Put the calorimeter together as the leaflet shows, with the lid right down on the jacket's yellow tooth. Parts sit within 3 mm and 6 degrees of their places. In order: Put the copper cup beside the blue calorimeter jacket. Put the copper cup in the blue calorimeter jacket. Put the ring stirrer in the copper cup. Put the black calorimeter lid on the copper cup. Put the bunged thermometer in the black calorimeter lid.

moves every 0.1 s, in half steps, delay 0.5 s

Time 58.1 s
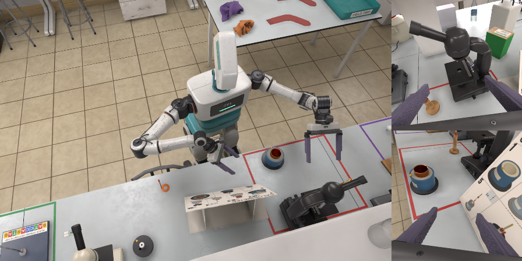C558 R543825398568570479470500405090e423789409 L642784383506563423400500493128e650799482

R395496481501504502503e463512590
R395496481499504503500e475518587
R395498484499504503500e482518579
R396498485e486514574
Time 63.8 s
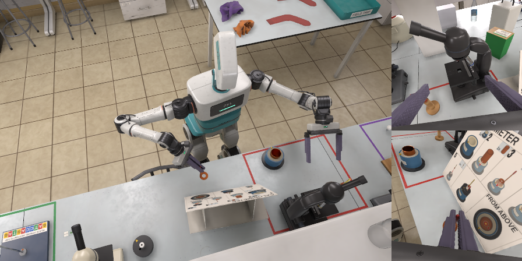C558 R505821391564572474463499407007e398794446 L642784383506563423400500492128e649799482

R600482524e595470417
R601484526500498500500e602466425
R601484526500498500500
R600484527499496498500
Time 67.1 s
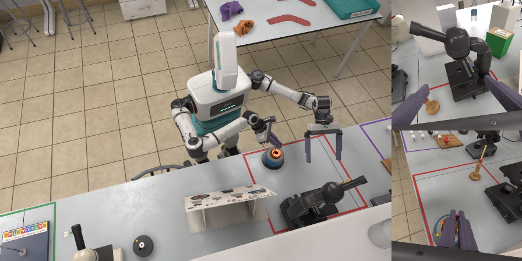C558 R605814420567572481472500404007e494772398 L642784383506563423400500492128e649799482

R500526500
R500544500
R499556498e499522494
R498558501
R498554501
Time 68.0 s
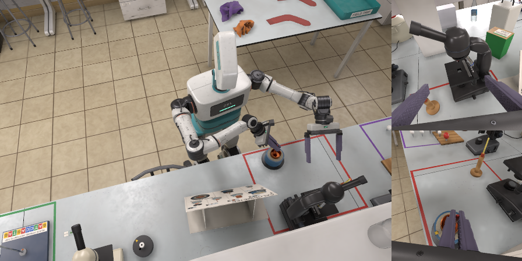C558 R605823420567572481472500404007e494776397 L642784383506563423400500492128e649799482

hold
hold
R500500500
hold
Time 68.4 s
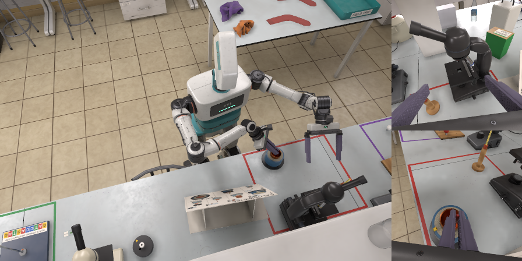C558 R605832420567572481472500404007e495781396 L642784383506563423400500492128e649799482

hold
R492488502
R482474506
R468456505
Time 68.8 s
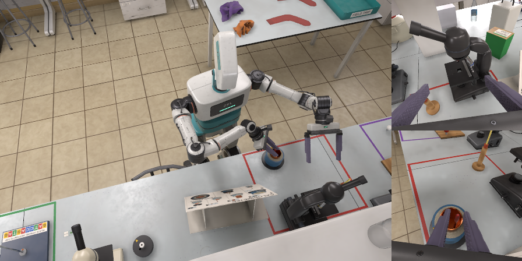C558 R605832420567572481472500404030e495781396 L642784383506563423400500492128e649799482

R454444504501502502500
R438454493501506502500e446466495
R422472479500508504500
R409488466501512506500
R402494461503514505500
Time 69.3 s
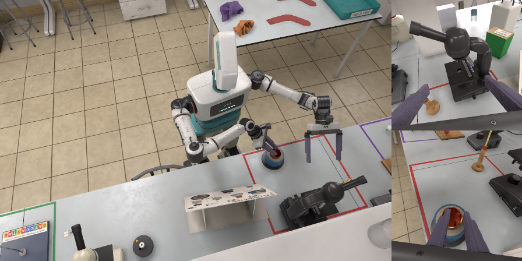C558 R602828421567572481472500404030e493780396 L642784383506563423400500493128e649799482

R401496459503514505500
R400498457501514506500e403500509
R400498457501514506500e403500516
R400498457504514507503e401506522
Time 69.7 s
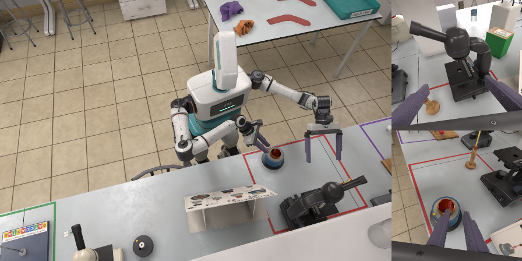C558 R587819418564573478468500405030e482773395 L642784383506563423400500493128e650799482

R400498457504514507500
R400500457501514506507
R402500456501514506500
R403500455503514505507
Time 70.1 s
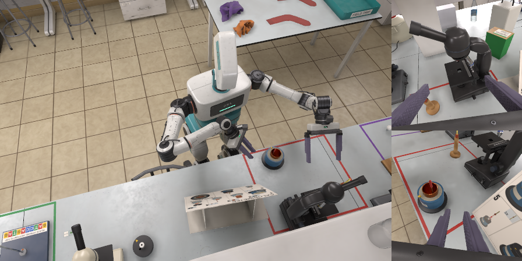C558 R566819409559576472458500409030e461774395 L642784383506563423400500493128e650799482

R402502454503514505500
R403504451503514505510
R405504450502514503500
R405506450502514503512
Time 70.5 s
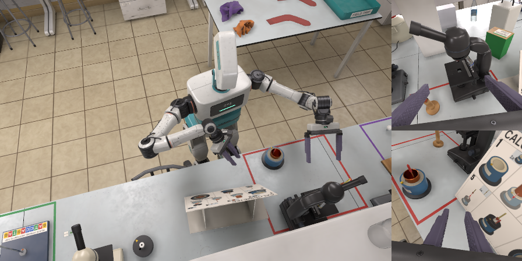C558 R544818400553578468449500414037e439777401 L642784383506563423400500493128e650799482

R405508450502514503500
R406508449502514503514
R407508446502512503500
R409510445502512503514
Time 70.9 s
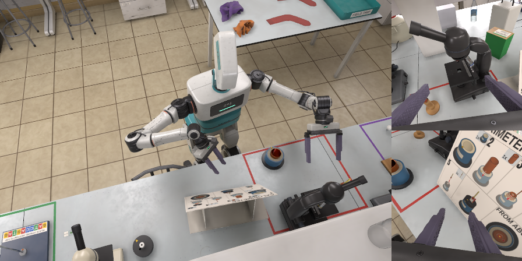C558 R523819390548580465440500420054e420783413 L642784383506563423400500493128e650799482

R411512444501514502500
R411512441499514503512
R412514438499514503500e486512527
R414516437501514502510e491510520
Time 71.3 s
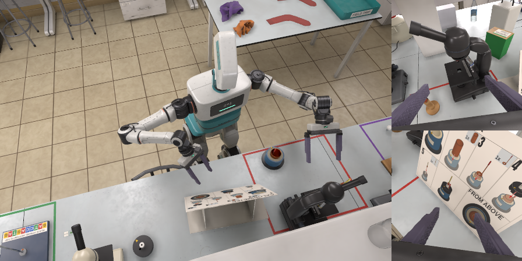C558 R502820379543582462433501426080e407789427 L642784383506563423400500493128e650799482

R415518436501516502500e494506513
R419520434501516502506e496502505
R421522431501516502500e501500497
R422524428499518503505e502498492
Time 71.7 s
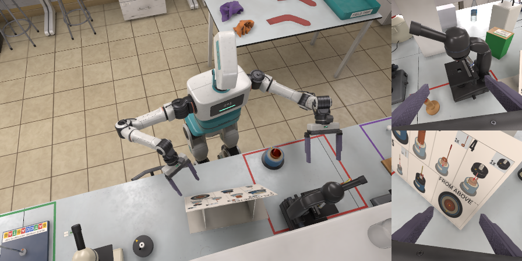C558 R482823366538583459426500433106e401792437 L642784383506563423400500493128e650799482

R425526426499520503500e505496485
R428526426501520502500e508496479
R430528423500520500500
R434530421498520501500
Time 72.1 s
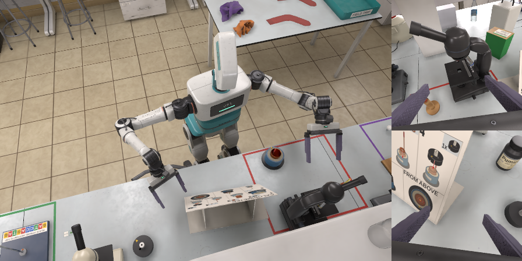C558 R464827352533583456419501441122e400793440 L642784383506563423400500492128e649799481

R436530420498520501500
R437530421498520501500
R439530422498520501500
R445528428498520501500e534492452 Le502500499
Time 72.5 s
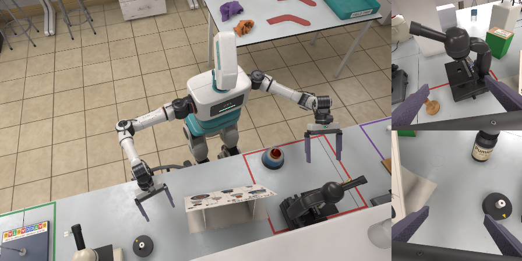C558 R448832336526584453412501453127e402793437 L642784383506563423400500492128e649799482

R461520446498516501500
R477508465498510501500
R491506485
hold
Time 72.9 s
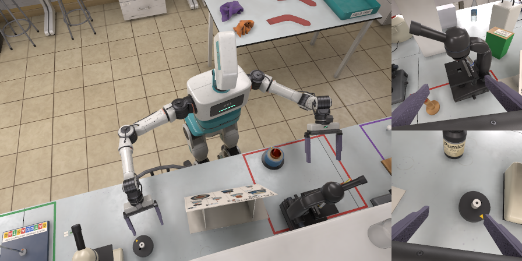C558 R433839319519584449406501466127e406792428 L642784383506563423400500492128e649799482

R499500498
hold
hold
R502508496
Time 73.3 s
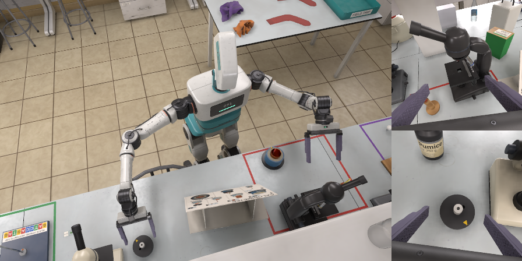C558 R425843309514584448403501475127e412791420 L642784383506563423400500492128e650799482

R503520493
R504536488
R506546483
R505548481
R503544482
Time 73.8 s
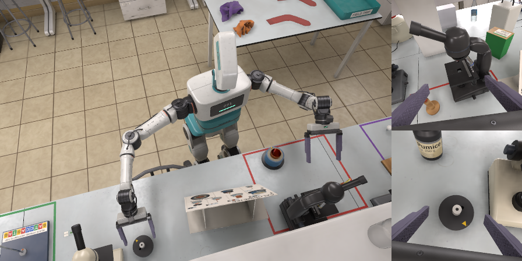C558 R425843309513584448403500476127e413791419 L642784383506563423400500492128e650799482

R503532486
R503520489
R503508493
R501502497
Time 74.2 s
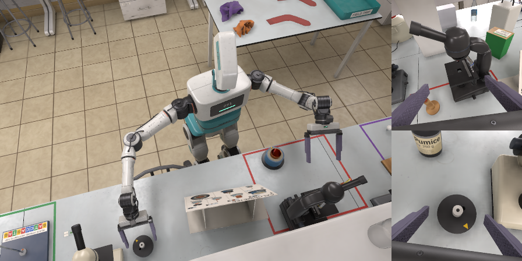C558 R426850306513584448403500475127e415793417 L642784383506563423400500492128e650799482

hold
R500500500500500500464
hold
hold
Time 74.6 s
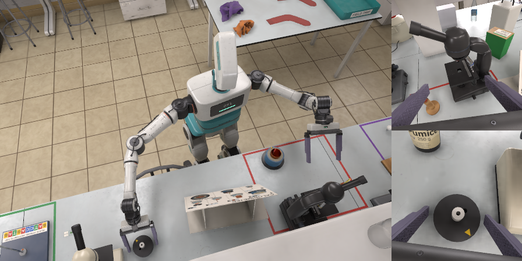C558 R427858303513584448403500475127e418795414 L642784383506563423400500492128e649799482

hold
hold
hold
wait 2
R500486500
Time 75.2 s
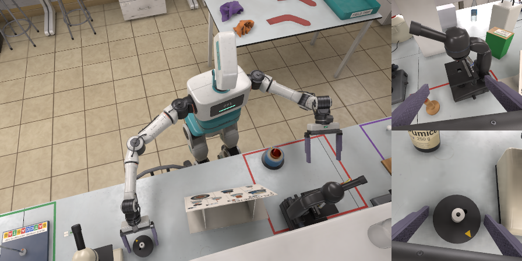C558 R427858303513584448403500476119e418795413 L642784383506563423400500492128e650799482

R501466502
R506438510
R511414522
R514402527
R517398529500502500500
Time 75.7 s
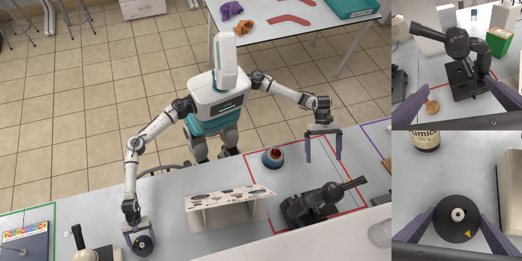C558 R427858303513584448403500475100e418795413 L642784383506563423400500492128e650799482

R519398528
R518398526
R520396525
R519396524500502500500
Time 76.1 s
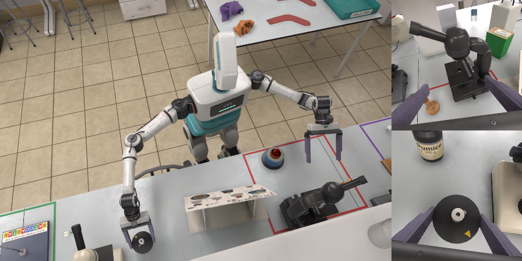C558 R428843306513584447403500476100e416792416 L642784383506563423400500492128e650799482

R518396522e512466493
R518396519
R518400519
R517410518
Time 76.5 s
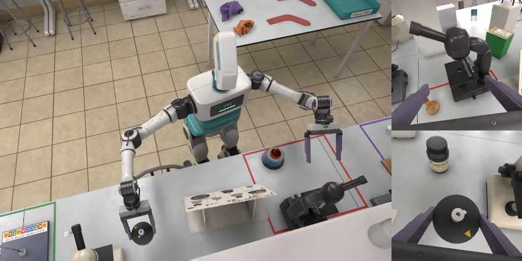C558 R432821312513584447403500477100e413788419 L642784383506563423400500492128e650799482

R512432512
R507456508
R502480503
R501494502
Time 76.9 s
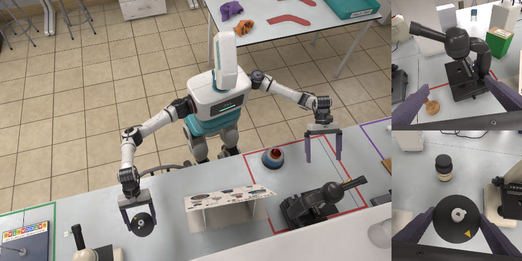C558 R436798317512584447403500477100e416781417 L642784383506563423400500492128e650799482

hold
hold
B500500501
B500500510
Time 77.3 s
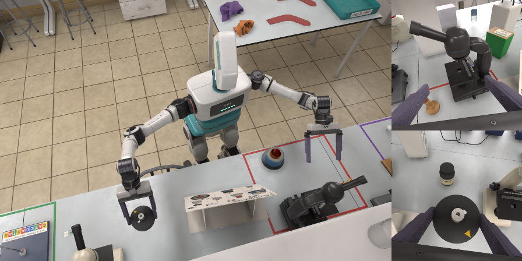C558 R439785319512584447403500477100e421774414 L642784383506563423400500492128e650799482

B500500525
R504498500 L504500502 B500500542
R506498499 L505502504498498501500 B500500556
B500500564
R503500501 L501500502500500500500 B500500565
B500500560
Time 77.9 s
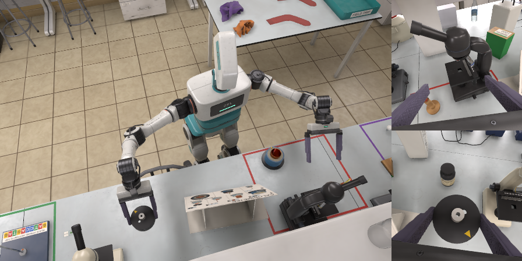C558 R440785319513584447403500476100e422774413 L643784384507563423400500491128e650799483

B500500550
R497498499 L499500498 B500500535
B500500517
R496500500 L498500497
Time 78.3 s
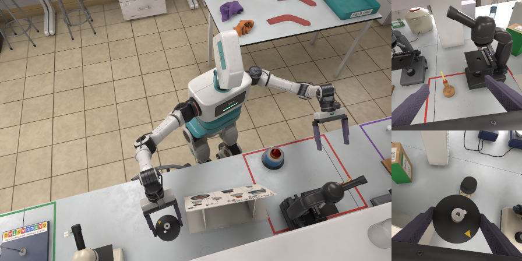C558 R471785308521584450408500461100e438774398 L661784405519563425403500475128e652799504

R493500500
L499498498
L500500500
hold
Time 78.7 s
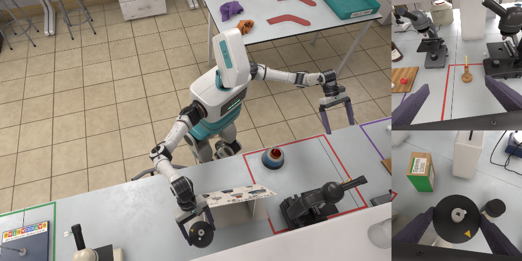C558 R502785303528584454415499448100e455774387 L675784428530563428408500461128e651799524

hold
hold
R505498513500502500500
R511494531500506500500
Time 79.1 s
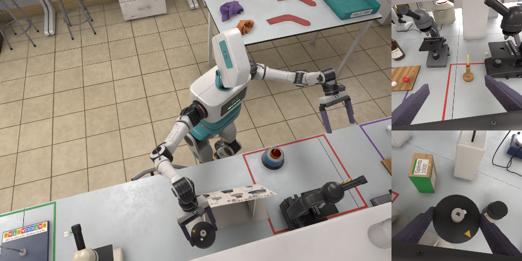C558 R502785302529584454415500447100e455774387 L675784428531563429408500460128e650799524

R521490555500510500500
R530486578500514500500
R536486591502518499500
R539488596502518499500
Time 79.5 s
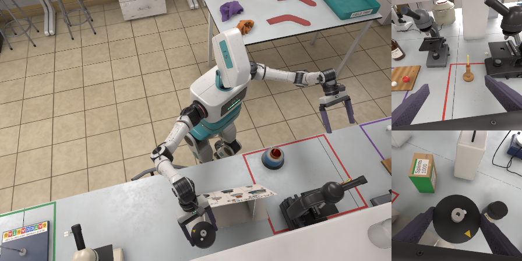C558 R503785303528584454415500448100e455774387 L675784428531563429408500460128e650799524

R538492598502518499500
R538494598502518499500
R540498597503518501500
R541504599503520501500e521474497
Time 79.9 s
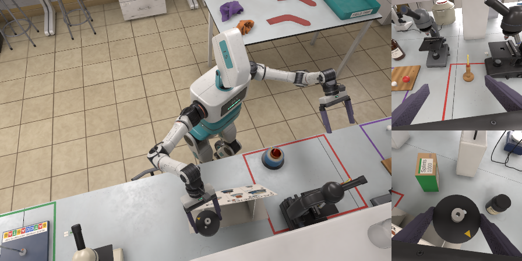C558 R508783316524584451410499456100e451776388 L675784428531563429408500460128e650799524

R541510599502520499500e521468499
R540514597502520499500e523464500
R541520596503520501500e530452503
R541524596503520501500e535444507
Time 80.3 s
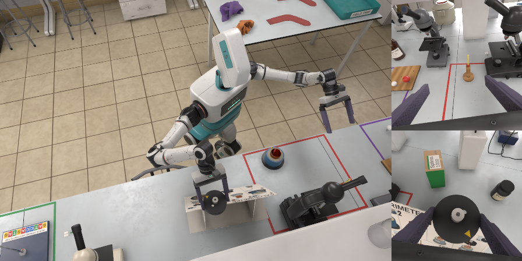C558 R516782337517583448405500469100e450776389 L675784428531563429408500460128e650799524

R540526595503518501500e538442510
R540528595502518499500e544432518
R542532594502518499500e548420530
R544532593502518499500e555414542
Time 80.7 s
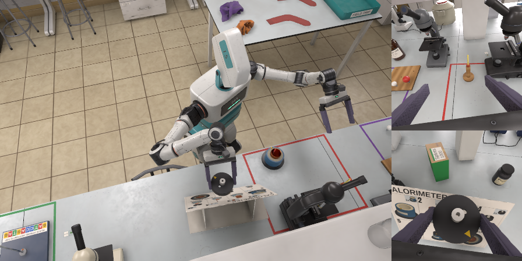C558 R525784358509583446401500484100e455770388 L675784428531563429408500460128e650799524

R544534590503518501500e566420544
R543536588502518499500e579436539
R547538586502516499500e589452533
R548540588502514499500e596462536
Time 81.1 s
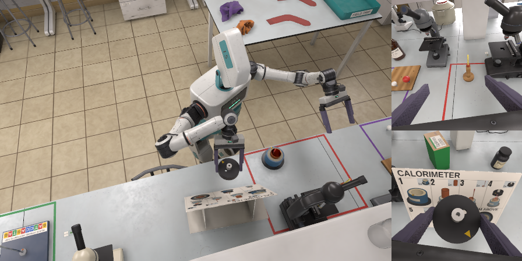C558 R533790378501583445400500498100e463757391 L675784428531563429408500460128e650799524

R550542587502514499500e601468540
R551542586502514499500e601476544
R551542586503514498500
R550542584502514499500
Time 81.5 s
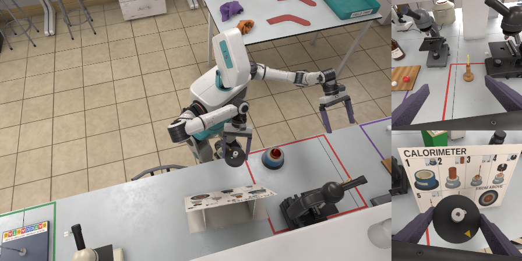C558 R543798397493583445401500512100e478740399 L675784428531563429408500460128e650799524

R548540581502514499500
R543536577502512499500
R531526556502508499500e551496554
R519518535502506499500e523488549
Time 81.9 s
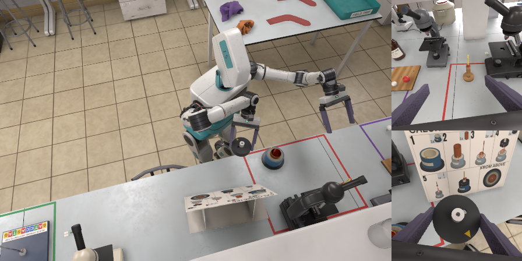C558 R553807416487583446403500523100e500732408 L675784428531563429408500460128e650799524

R509508515e508490528
hold
hold
hold
